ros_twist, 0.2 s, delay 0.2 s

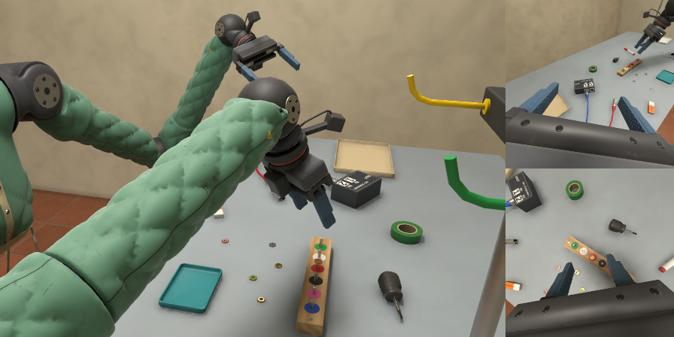R 788 107 946, 29 37 -88, 78 -62 0, 60. L 585 560 1064, 79 -45 -41, -58 -76 -28, 110. Camera 902 -540 1303, -30 87 -40, 94 33 2

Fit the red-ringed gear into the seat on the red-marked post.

right_twist: {linear: {x: 0.001, y: 0.003, z: 0.002}, angular: {x: 0.00, y: 0.00, z: 0.00}}
right_gripper: {position: 0.060}
left_twist: {linear: {x: 0.000, y: 0.000, z: 0.000}, angular: {x: 0.00, y: 0.00, z: 0.00}}
left_gripper: {position: 0.110}
